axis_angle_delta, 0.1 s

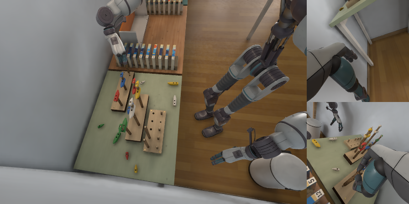R 665 -277 933, -1 6 -100, -3 100 6, 2, tips 24 40 133, 27 70 135, 9 56 79. L 249 382 652, 0 0 -100, -100 0 0, 119, tips 21 14 152, 30 -130 154, 6 -130 154. Base. Camera 618 406 1627, -6 -46 -89, -96 27 -8

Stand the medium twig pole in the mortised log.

right position: 0.1 0.1 -0.4; gripper: 0.0; thumb: 0.1 0.6 -0.2; index: 0.1 -0.5 -0.2; middle: 0.0 0.0 0.0
left position: 0.0 0.0 0.0; thumb: 0.0 0.0 0.0; index: 0.0 0.0 0.0; middle: 0.0 0.0 0.0
base: 0.0 0.0 0.0
